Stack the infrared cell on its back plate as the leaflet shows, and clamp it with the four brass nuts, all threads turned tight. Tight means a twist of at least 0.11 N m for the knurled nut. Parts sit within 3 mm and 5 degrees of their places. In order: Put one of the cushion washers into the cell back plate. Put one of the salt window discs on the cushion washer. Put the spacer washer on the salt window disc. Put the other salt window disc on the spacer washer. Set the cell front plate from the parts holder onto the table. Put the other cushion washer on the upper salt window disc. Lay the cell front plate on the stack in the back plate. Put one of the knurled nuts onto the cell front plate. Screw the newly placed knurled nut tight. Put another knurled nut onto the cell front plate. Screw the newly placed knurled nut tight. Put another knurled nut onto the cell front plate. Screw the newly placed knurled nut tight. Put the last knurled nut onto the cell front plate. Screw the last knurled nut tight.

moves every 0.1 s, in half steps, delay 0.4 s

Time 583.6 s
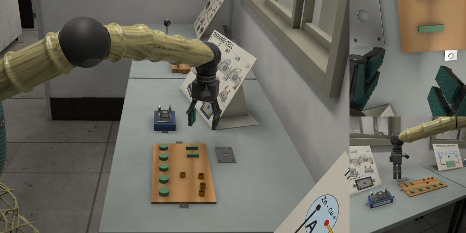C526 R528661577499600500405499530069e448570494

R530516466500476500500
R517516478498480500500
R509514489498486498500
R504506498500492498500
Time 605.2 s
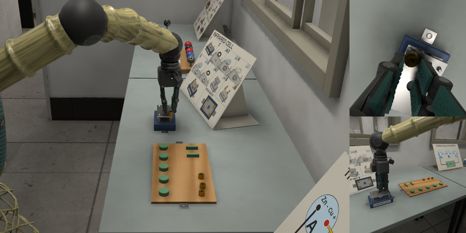C526 R496662611500600500401500486021e444562511

R504500520
R497500545
R495500555
R492500547
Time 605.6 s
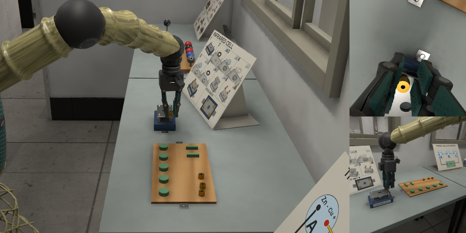C526 R498662602500600500401500486020e444561503

R490500533
R493500507e502502498
R496500480
R501500456
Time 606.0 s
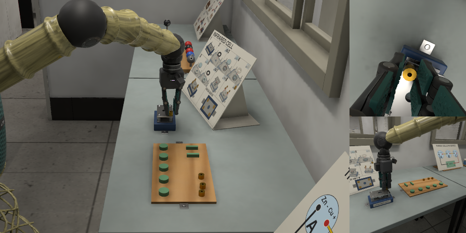C526 R498662609499600500401499486021e444562510

R503500445
R506498451
R508498465
R505498491
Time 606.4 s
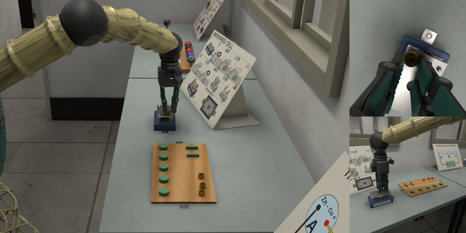C526 R496662612500600500401500486020e444562511

R504498520
R499500544e508512535
R495500555
R494502547
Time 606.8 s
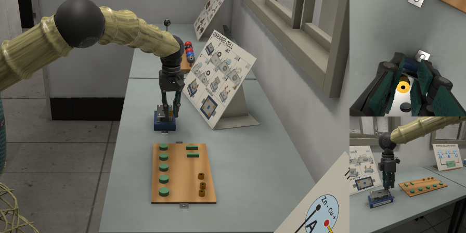C526 R498662602500600500401500486020e444561504

R490502533
R491500507
R494498485
R498498480
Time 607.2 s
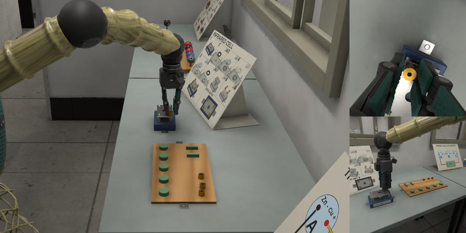C526 R498662609499600500401499486021e445562510

hold
hold
hold
R499500474
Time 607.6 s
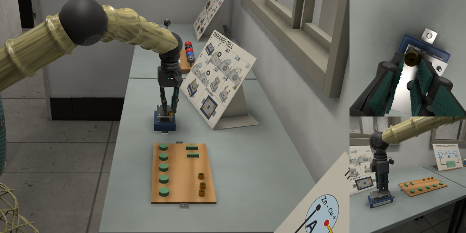C526 R496662612500600500401500486021e444562511

R502500451e499500456
R506498447
R508500463
R502498498
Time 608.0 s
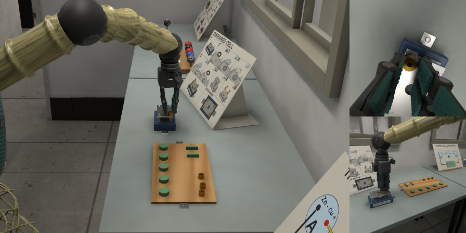C526 R496662610500600500401500485021e444561511

R497500529
R496502533
R496504521
hold
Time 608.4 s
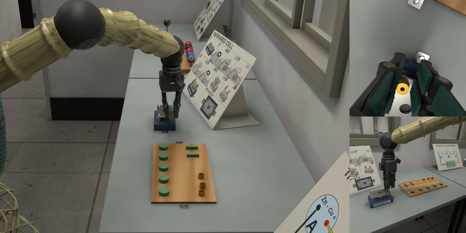C526 R498662602500600501401500486020e444561503

hold
R500500502500500500480
hold
hold
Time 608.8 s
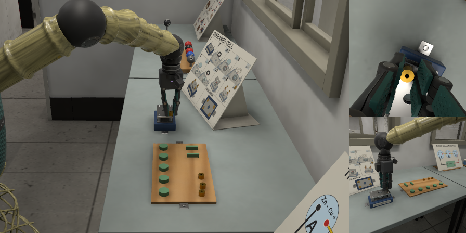C526 R497662607500600500401500486020e444562508

hold
hold
hold
R498498500500538500500
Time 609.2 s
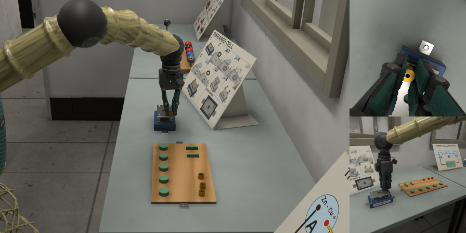C526 R497663607500600500401500486014e444562508

R498498500502578500500e482472520
R498498502500594500500
R498498502500596502500
R498498502500596502500e472462538
R498498502500594500500
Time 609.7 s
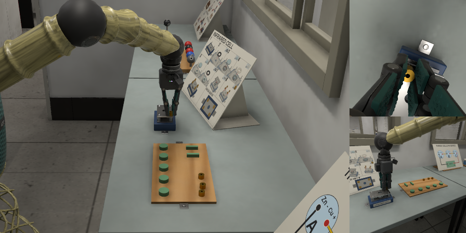C526 R497663607500600500400500496013e443561509

R498498502500584500500e474468535
R498498502500572500500
R498498502500554500500
R498498502500538500500
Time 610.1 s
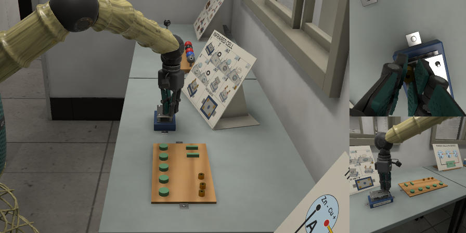C526 R498663607499600500421499561012e438553516

R498498502500522500500
hold
hold
R498498502502506500510
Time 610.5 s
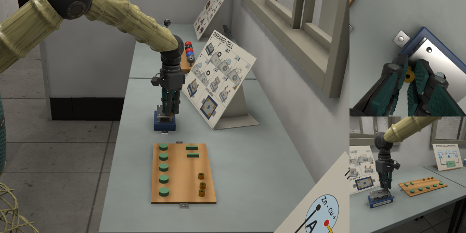C526 R498663607500600500460500592012e434548523

hold
R498498502500504500500
hold
hold
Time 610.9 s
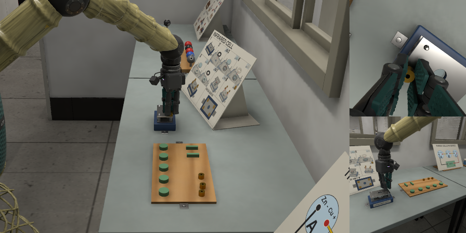C526 R498663607500600500467500594012e433547524

hold
hold
R501488494
R504478483500498500500e497494478
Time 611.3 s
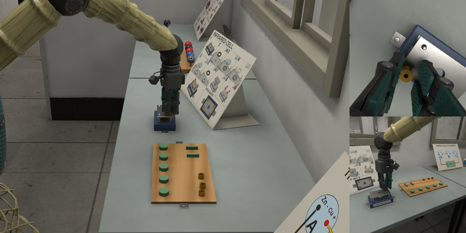C526 R497663607500600500469500595022e432547524

R513480454500488500500e502496451
R521488425500474500504e507502427
R526494404500458500500e513508406
R527496394500444500500e513516394
R527498392500438500500e513520392
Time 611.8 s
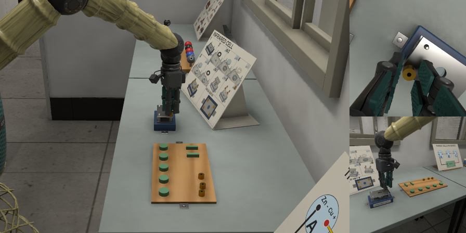C526 R498660606500600500469500595022e432546522

R529502392498440500500e509526394
R529502392498440500500e506528399
R527504394498440500500e502532401
R529504392498438500500e500534403
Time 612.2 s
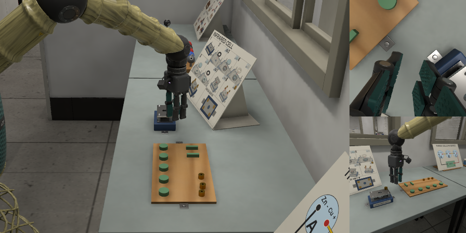C526 R502658590500600500448500585027e434547503

R529506392500438500500e497536408
R529506394500440500500e493538412
R528510396498440498500e492540418
R525512404498440498500e493540428
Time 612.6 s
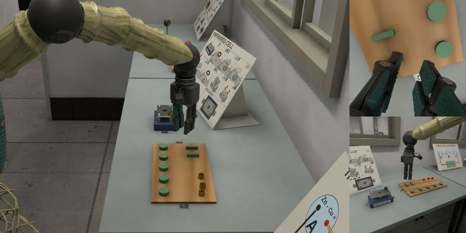C526 R509659567500600500415500553026e436554481

R522514419498440500500e494538438
R518516433498438500500e498536450
R514516448498440500500e497532460
R508516467500452500500
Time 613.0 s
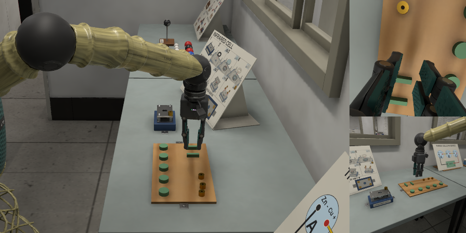C526 R516660541500600501400500504026e435562461

R504514483500466500500
R501508494500482498500
R500502500
hold
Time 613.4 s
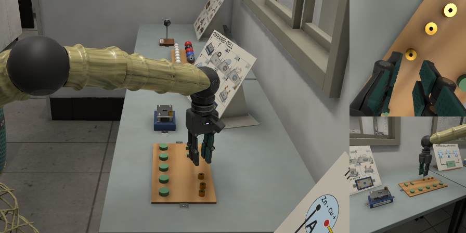C526 R520664525499600500409499460026e434570449

hold
R500522502
R502540502
R502542500
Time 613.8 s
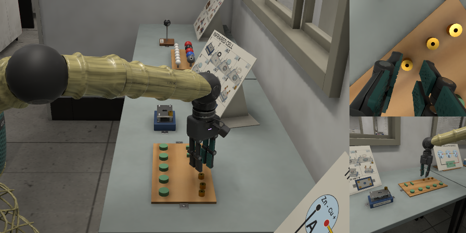C526 R521666523500600500416500445026e434572447

R502528500
R498514500e506510499
R498506502e504508498
hold
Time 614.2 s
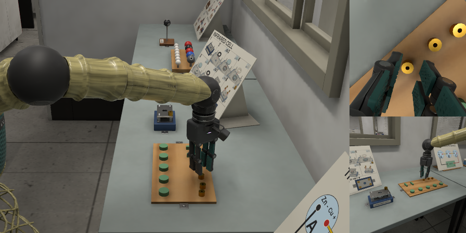C526 R521670523500600500416500446026e435574448

hold
R500500500500500500474
hold
hold
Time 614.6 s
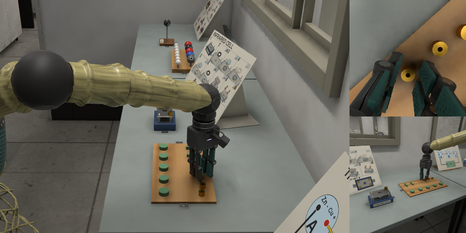C526 R521674523500600500416500446026e436576448

hold
hold
hold
R498482500
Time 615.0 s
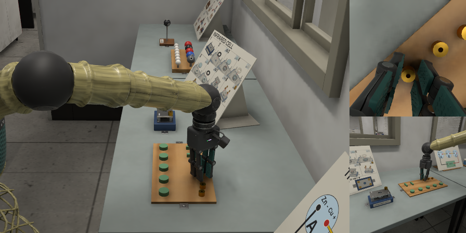C526 R521674523500600500416500446022e436576448

R497466504498498500500
R491450527498490500500
R483444557500478500500e500480520
R474450582500466500500e508482531
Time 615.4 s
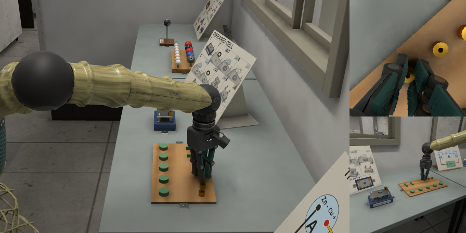C526 R521674523500600500416500446012e436576448

R468464597500458500500e513486543
R466474605500452500500e518490550
R467480607500452500500e522496552
R465484607500452502500e523496556
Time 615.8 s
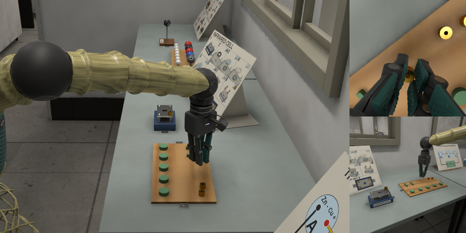C526 R518664531500600500423500437012e435572450

R465488607500452502500e523500558
R465490609502452500500e523502560
R465490607502452500500e522504562
R465494607500452500500e522506566
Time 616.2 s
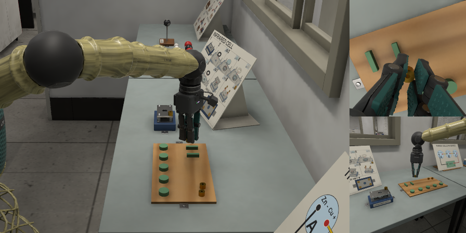C526 R511658553500600499449500414012e439569460

R467496607500452500500e523508570
R467496607502452500500e521508572
R465496607502452500500e519512572
R465498607500452500500e517514576
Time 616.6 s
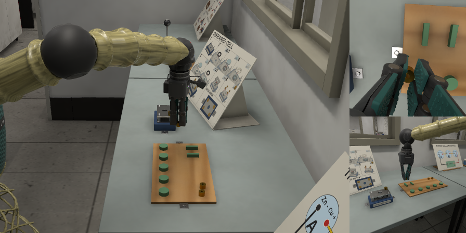C526 R503656576500600499483499401012e444569474

R465500607500452500500e516516579
R468502597502452500500e513516571
R472504584502452500500e512520563
R476504569502452500500e511520553
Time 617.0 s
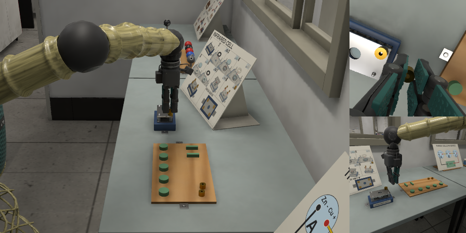C526 R497656596500600500515500401012e448571490

R481506557500454498500e509522543
R487506540500462498500
R493508523500472500500
R497504510502486500500
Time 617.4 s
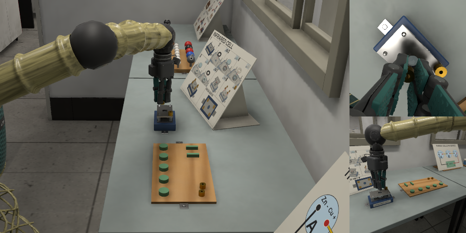C526 R489656619500600500553500415012e451575506

hold
hold
R500508500
R500516500
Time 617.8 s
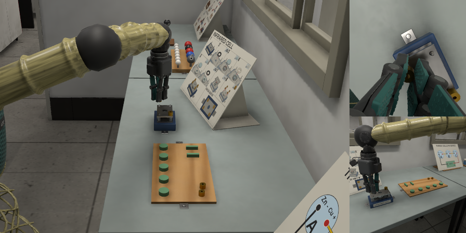C526 R487657626500600499572499430012e452578513

R500518500
R498514500
R498510500
R500508500
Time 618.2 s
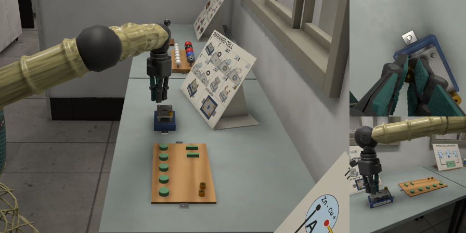C526 R487658626500600500573500432012e453579513

hold
R498504500
hold
hold
